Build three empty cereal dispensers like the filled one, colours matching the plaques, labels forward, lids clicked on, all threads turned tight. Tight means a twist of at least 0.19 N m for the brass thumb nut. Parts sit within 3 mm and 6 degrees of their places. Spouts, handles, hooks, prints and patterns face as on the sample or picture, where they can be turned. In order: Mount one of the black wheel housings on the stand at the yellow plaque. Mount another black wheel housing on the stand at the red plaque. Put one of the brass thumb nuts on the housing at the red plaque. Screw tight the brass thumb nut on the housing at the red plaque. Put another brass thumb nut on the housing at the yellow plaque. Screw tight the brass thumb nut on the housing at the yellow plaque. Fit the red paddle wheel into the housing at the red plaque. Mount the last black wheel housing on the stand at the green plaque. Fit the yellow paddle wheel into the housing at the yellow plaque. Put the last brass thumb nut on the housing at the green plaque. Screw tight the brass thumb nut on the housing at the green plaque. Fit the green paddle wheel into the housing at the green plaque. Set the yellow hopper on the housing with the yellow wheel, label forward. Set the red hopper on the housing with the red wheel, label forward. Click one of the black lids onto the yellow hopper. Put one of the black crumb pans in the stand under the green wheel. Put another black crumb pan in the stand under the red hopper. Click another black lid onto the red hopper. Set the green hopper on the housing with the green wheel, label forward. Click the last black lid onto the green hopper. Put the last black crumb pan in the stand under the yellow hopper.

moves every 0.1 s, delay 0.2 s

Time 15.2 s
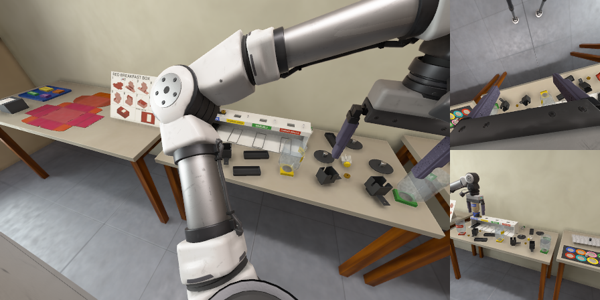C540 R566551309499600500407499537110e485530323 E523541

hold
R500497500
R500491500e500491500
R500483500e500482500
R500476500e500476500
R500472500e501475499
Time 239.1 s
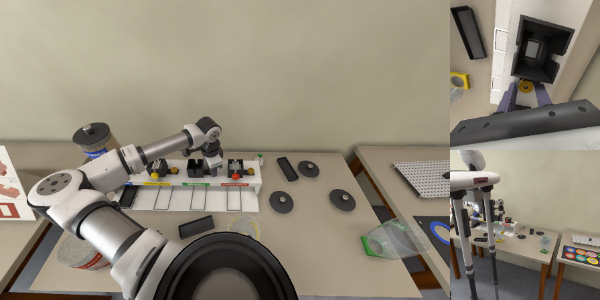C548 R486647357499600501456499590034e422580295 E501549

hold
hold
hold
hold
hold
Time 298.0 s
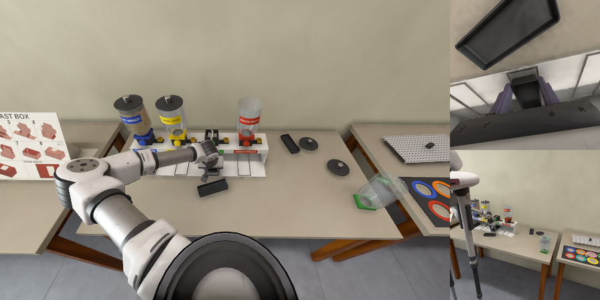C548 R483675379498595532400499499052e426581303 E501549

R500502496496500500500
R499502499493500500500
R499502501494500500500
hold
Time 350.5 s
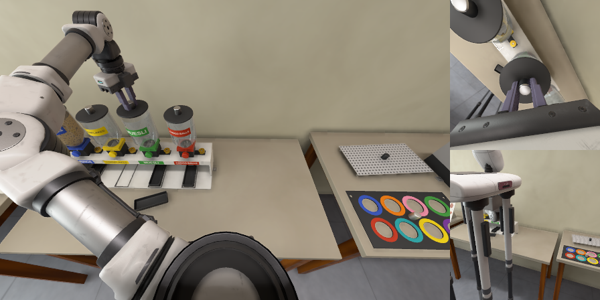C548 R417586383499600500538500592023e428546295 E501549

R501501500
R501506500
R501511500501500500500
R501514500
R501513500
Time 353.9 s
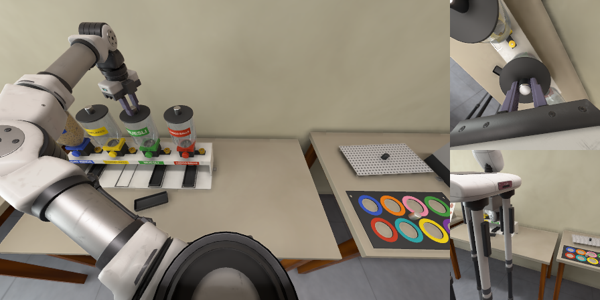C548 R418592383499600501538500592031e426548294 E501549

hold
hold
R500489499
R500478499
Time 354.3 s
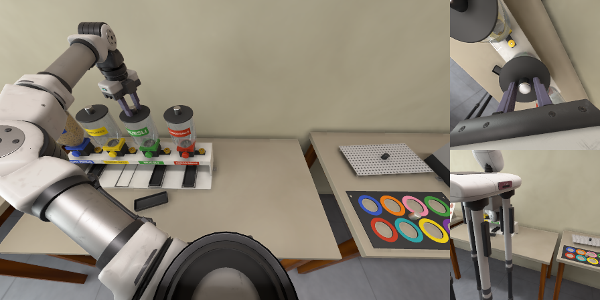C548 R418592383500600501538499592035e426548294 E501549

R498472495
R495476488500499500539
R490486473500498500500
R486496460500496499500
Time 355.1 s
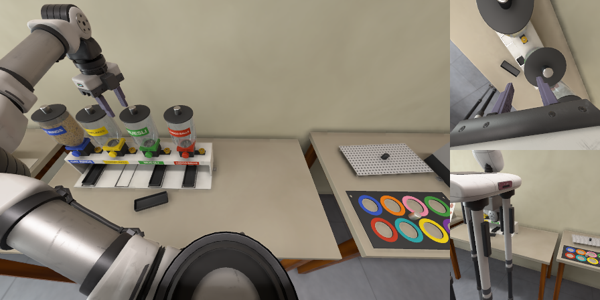C548 R412583366502600502532498595062e420545274 E501549

R492542461500487495500
R493546466500486494500
R495549471500486494500
R496551475500485494500
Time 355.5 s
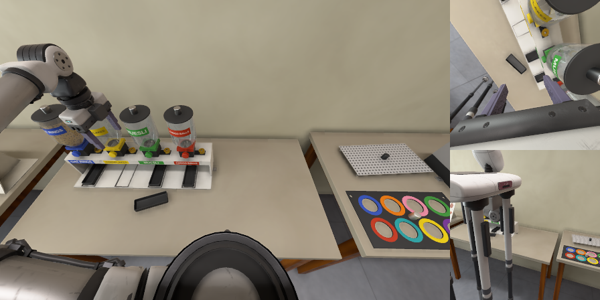C548 R409596350506600503517496598074e415550259 E501549

R497554479500485494500
R498555482500485493500
R499556486499486494500
R499557489499487495500
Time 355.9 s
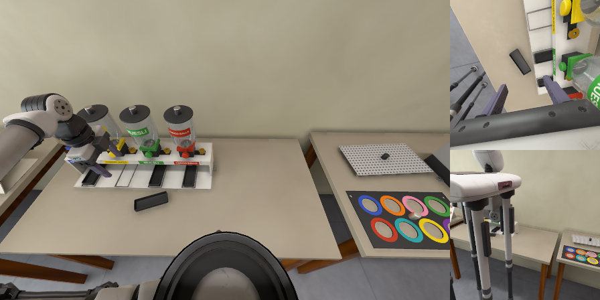C548 R407617339513599506495495600074e413561247 E501549

R499557492499489495500
R500557494499490495500
R500553496499492496500e500531500
R501548498499494498500e501528501
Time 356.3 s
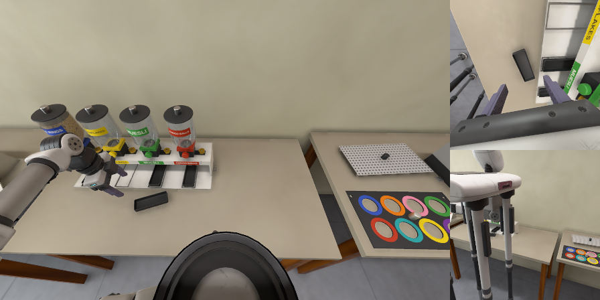C548 R406641334520598508477497597074e412573242 E501549

R500539499500496499500e502524500
R501529500500498499500
R500518499
hold
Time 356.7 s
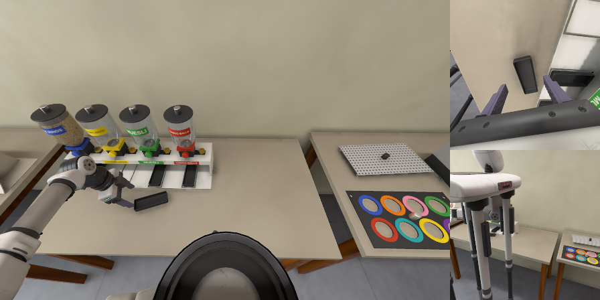C548 R406660333524597509468499595074e413585242 E501549

hold
hold
hold
R498509500
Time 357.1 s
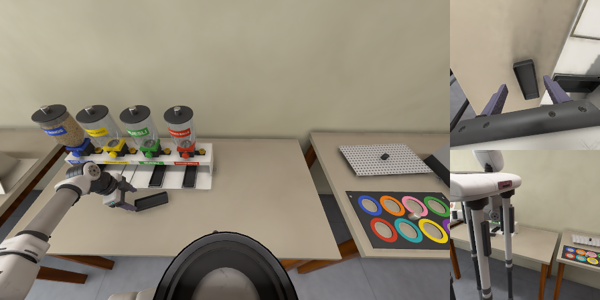C548 R406665333524597509467499594074e413588243 E501549

R496518500500499501500
R497526501
R498527501
R499525500
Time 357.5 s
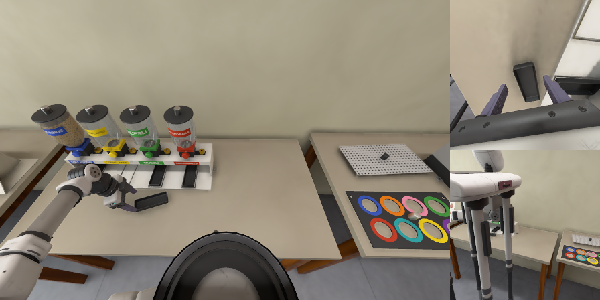C548 R405669333524597509467499594074e413589243 E501549

R499518500
R500510500
hold
hold
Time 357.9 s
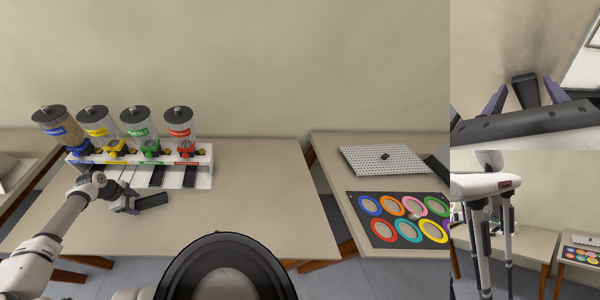C548 R405679333523597509466499594074e414595245 E501549

R500500500500500500475
hold
hold
hold
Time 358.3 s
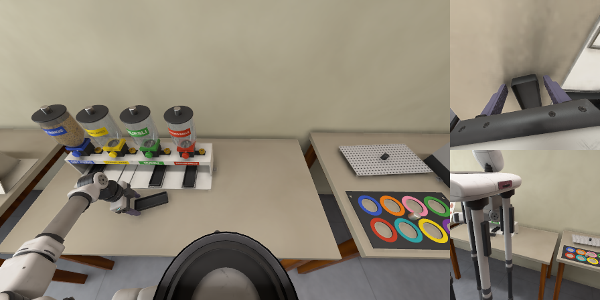C548 R405679333523597509466499594072e414595245 E501549

hold
hold
R500499500500500500496
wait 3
R500489500
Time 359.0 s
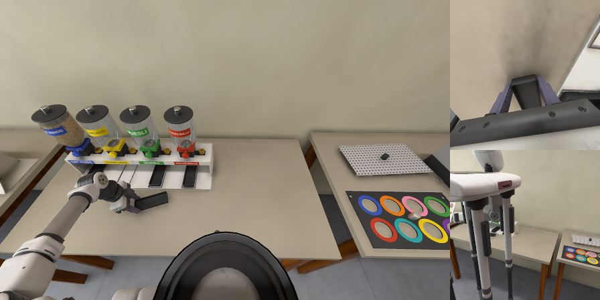C548 R405679333523597509466499594052e414595245 E501549

R499479499500499500500
R495473496499493500500
R492475491499487501500
R484475485499483501500
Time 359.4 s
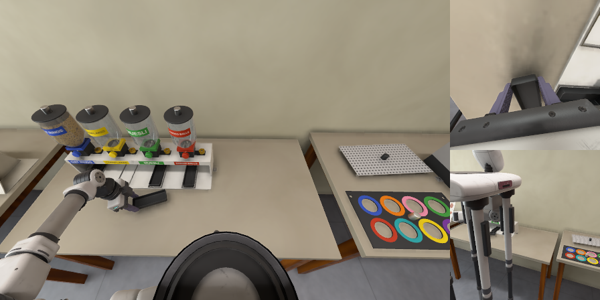C548 R404674333523597509465499594052e413592244 E501549

R477475479499482501500
R471475475499481501500
R468476475499481501500e504489477
R467480479499481501500e504490481
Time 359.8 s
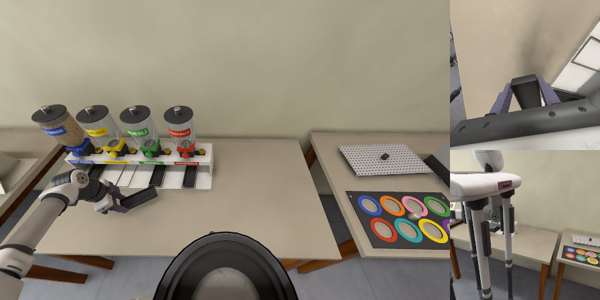C548 R396662324518598513441500581052e414584234 E501549

R468485485500481501500e502494490
R473493496500481501500e500497499
R477500506500480500500e498501507
R484509520500481500500e496504517
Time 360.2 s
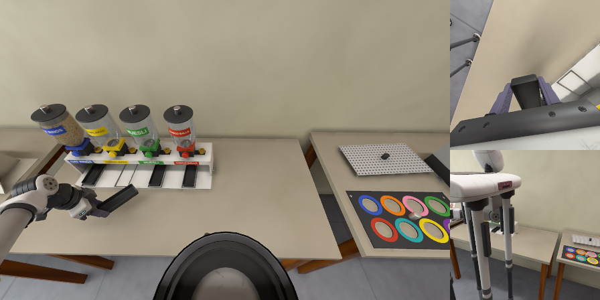C548 R383656318512598517421499562052e415581229 E501549

R489513530501481500500
R495517539501481500500
R498520542502481500500
R500520544502481500500
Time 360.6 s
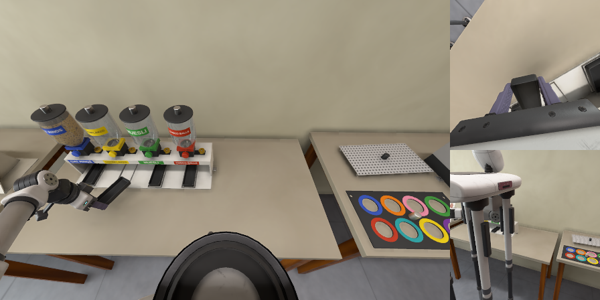C548 R378659327508598520409499541052e414582235 E501549

R500519543502481500500
R501516541502481499500
R501513536503482499500
R501510528502488500500
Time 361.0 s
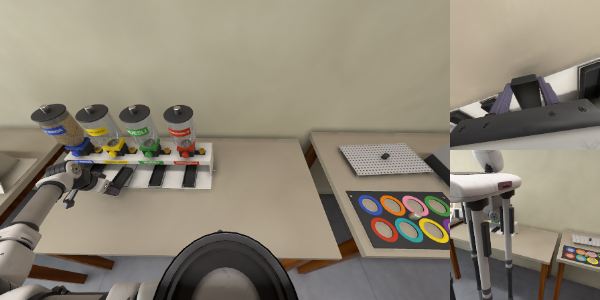C548 R378667346502597524401499511052e412587253 E501549

R500507520501494500500
R499503511
hold
hold
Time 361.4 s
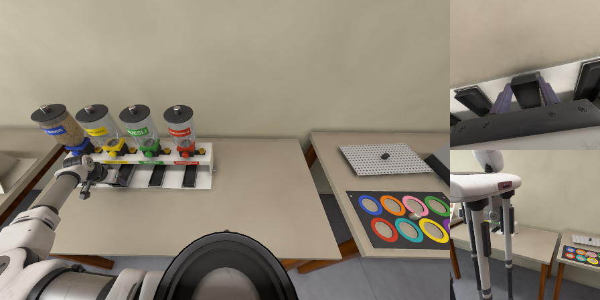C548 R378671355499597526400500500052e413589260 E501549

hold
R499506501504500500500
R497512502506500500500
R498516501505500500500
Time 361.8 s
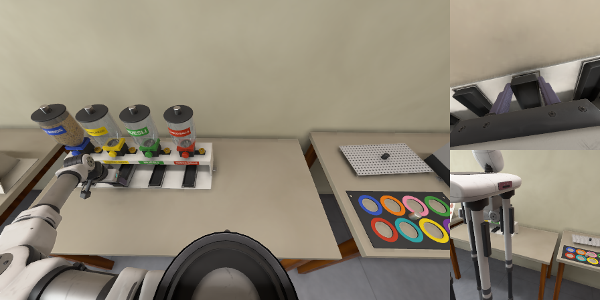C548 R377671356499596527400499500052e413589261 E501549

R499514500
R500509498
R500505495
R500505496496500500500
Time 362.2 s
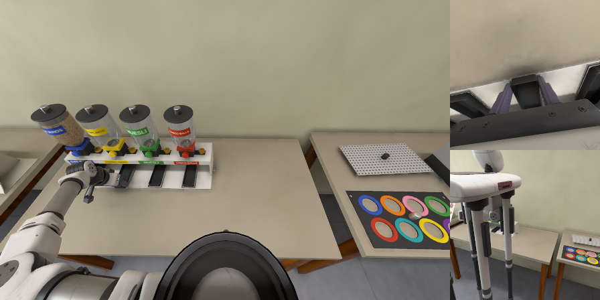C548 R376676356499595533400499500052e413594259 E501549

R500505498492500500500
R501505501493500500500
hold
hold
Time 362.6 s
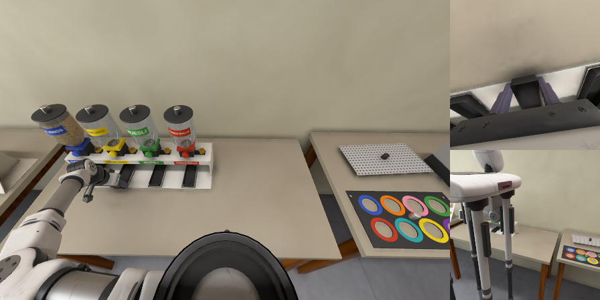C548 R376676355499597526400499500052e413592262 E501549

R501505500500500500513
hold
hold
hold
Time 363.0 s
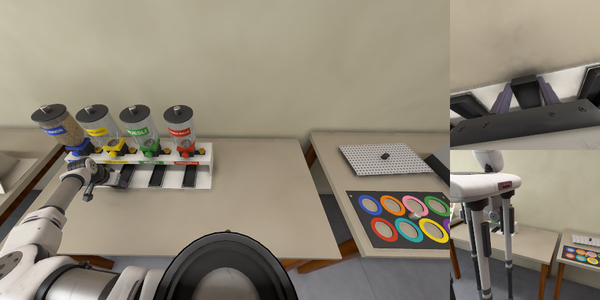C548 R376676355499596526400499500052e413592262 E501549

hold
hold
hold
hold
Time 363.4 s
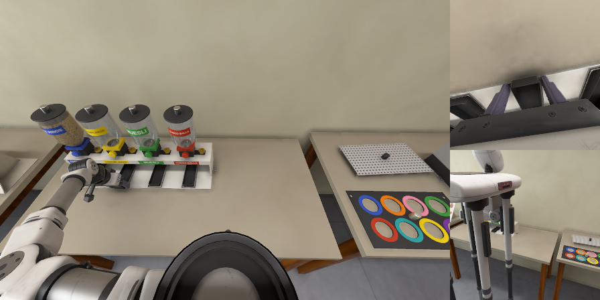C548 R377677355499597526400499500065e413593262 E501549

R499500500500500500484
hold
hold
hold
R500499500
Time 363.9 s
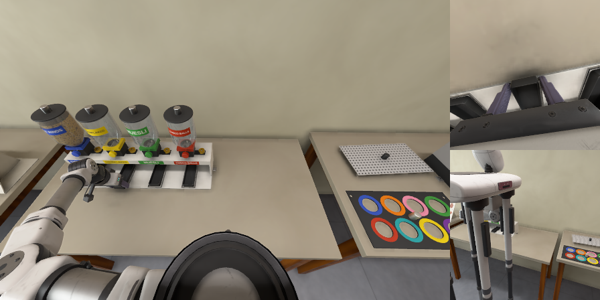C548 R376677355499597526400499500052e413593262 E501549

R500495501
R500490503500500500496
R500488508
R500489513
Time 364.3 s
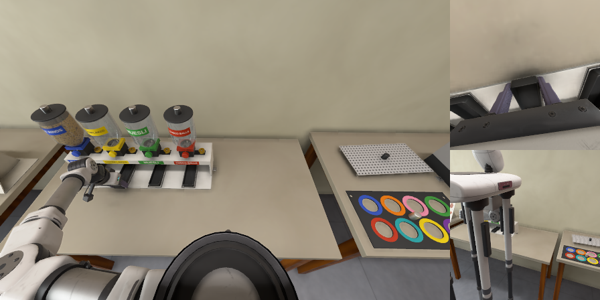C548 R377675355499597526400499500052e413592262 E501549

R499493513
R499497509
R499499505
hold
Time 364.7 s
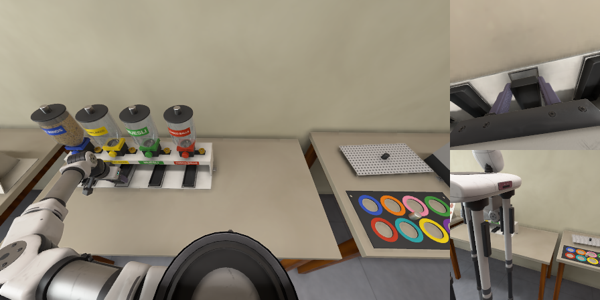C548 R376672360499597526400499500052e413591267 E501549

R500500500
hold
R500501500
R501506500505500500500
R502511500509500500500
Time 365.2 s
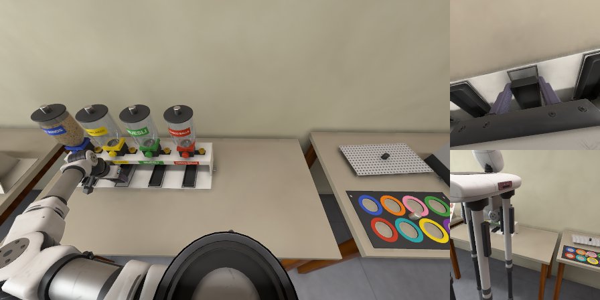C548 R376672361499597526400499500052e414591267 E501549

R501514500508500500500
R501513500
R500509498
R500504495
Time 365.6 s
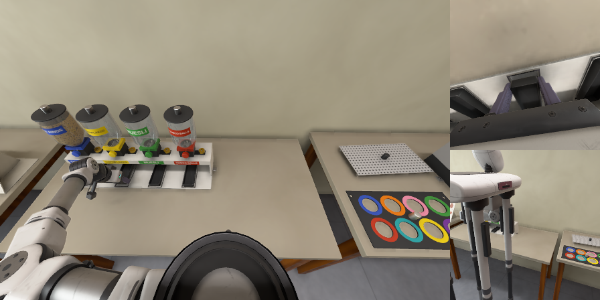C548 R377677361499594534400499500052e414595263 E501549

R500504495496500500500
R500504497492500500500
hold
hold
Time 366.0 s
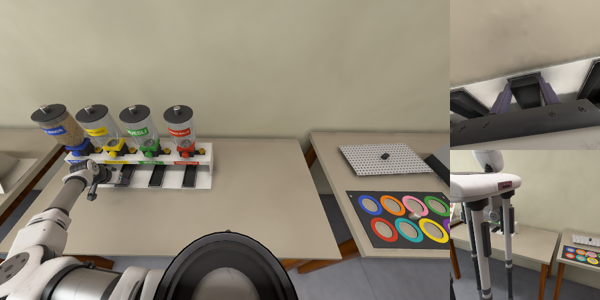C548 R377677360499595531400500499052e414595264 E501549

hold
R500502500
R500501501498501500513
hold
hold
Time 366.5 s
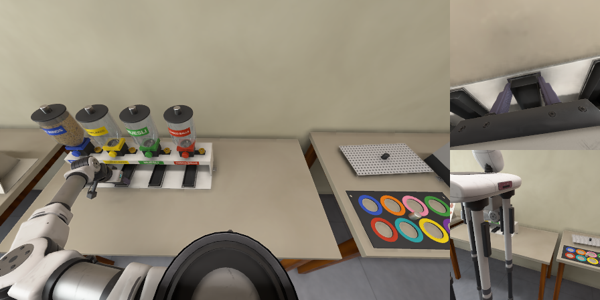C548 R377677360499596529400500499052e414594266 E501549

R500501501500500501500
hold
hold
hold
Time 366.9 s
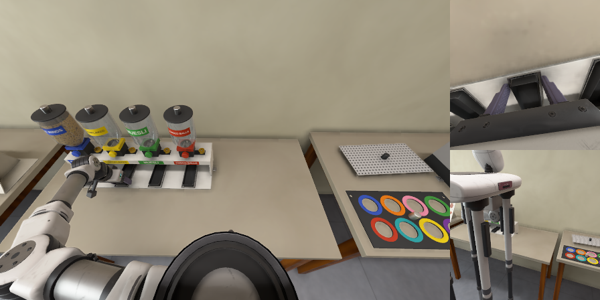C548 R377677360499596528400499500065e414594267 E501549

hold
R500490501
R500478499501500500515
R500469490
R500469479
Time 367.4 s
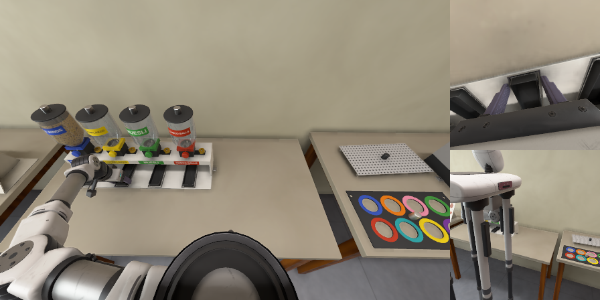C548 R377673360499596528400499500065e414591265 E501549

R500473465
R500479453e498489452
R499489447
R499498451
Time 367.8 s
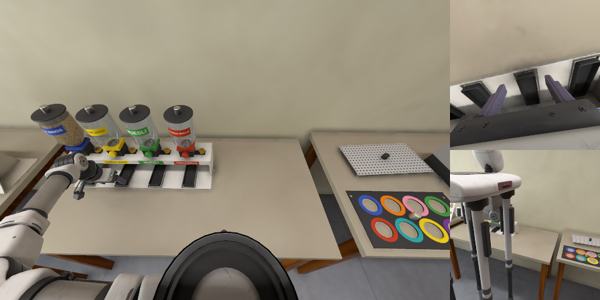C548 R377663350499596528400499500080e412586256 E501549

R500508463
R500512476
R500510489
R500504496
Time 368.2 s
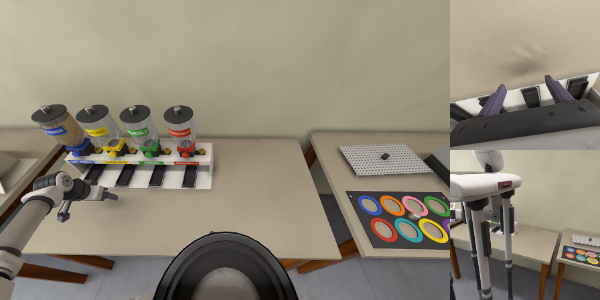C548 R377664332499596528400499500080e413584237 E501549

hold
hold
hold
hold
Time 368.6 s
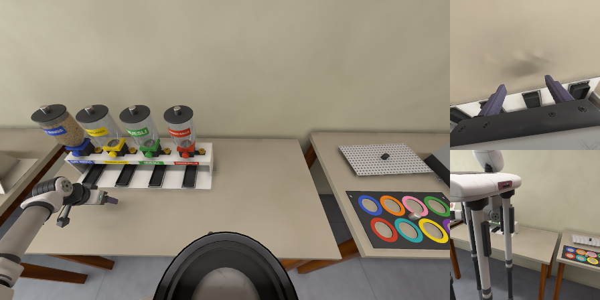C548 R377665330499596528400499500080e414585235 E501549

hold
hold
hold
hold
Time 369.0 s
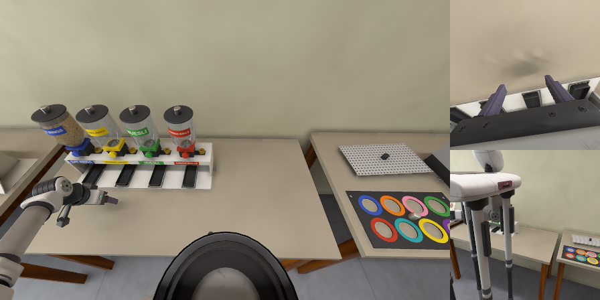C548 R377665330499596528400499500080e414585235 E501549

hold
hold
hold
hold
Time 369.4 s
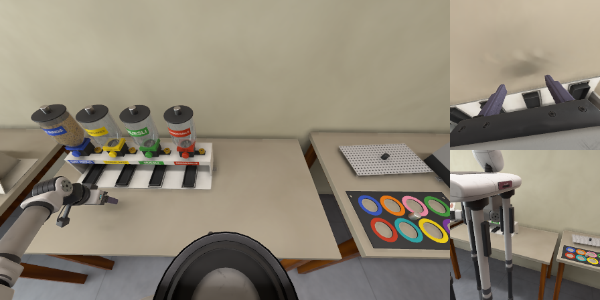C548 R377665330499596528400499500080e414585235 E501549

done
